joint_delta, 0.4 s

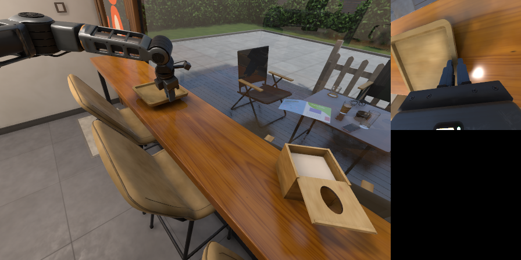R joints -4 91 96 89 110 81 -41, 861 -367 1025, 35 -2 -94, -68 -69 -24, 12. Torso joints 393. Camera 187 -557 1398, 78 9 -62, 14 -99 4

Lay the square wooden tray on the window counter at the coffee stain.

R503489511498515492489488
